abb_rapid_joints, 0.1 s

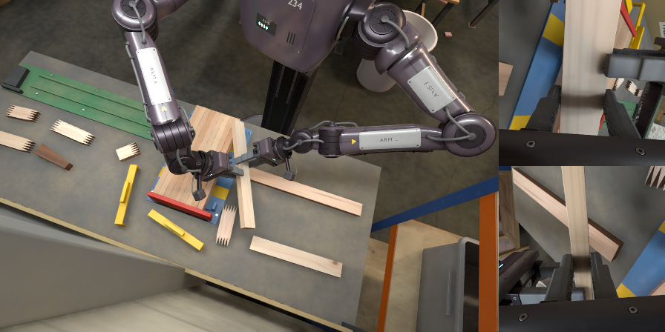R joints 87 9 -108 68 -53 46 -63, 449 101 148, -47 53 -71, 47 -53 -71, 18. L joints 64 74 -108 132 -2 -21 -27, 401 95 133, 52 -59 -62, 41 -46 79, 46. Torso joints 798. Base. Camera 699 261 933, -35 -17 -92, -57 82 6
T_ROB_R: MoveAbsJ [86.7,8.6,-107.7,67.6,-52.9,45.6,-62.8], vmax, fine, tool0;
T_ROB_R: g_MoveTo 18.4;
T_ROB_L: MoveAbsJ [63.6,74.1,-108.1,132.5,-2.0,-20.9,-26.8], vmax, fine, tool0;
T_ROB_L: g_MoveTo 45.7;
Set_torso [798.4];
Set_base [0.0,0.0,0.0];

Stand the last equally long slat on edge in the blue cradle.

T_ROB_R: MoveAbsJ [86.7,8.7,-107.7,67.7,-52.8,45.5,-62.8], vmax, fine, tool0;
T_ROB_R: g_MoveTo 0.3;
T_ROB_L: MoveAbsJ [63.5,74.2,-108.1,132.6,-2.0,-20.9,-26.9], vmax, fine, tool0;
T_ROB_L: g_MoveTo 61.7;
Set_base [0.2,0.1,0.0];
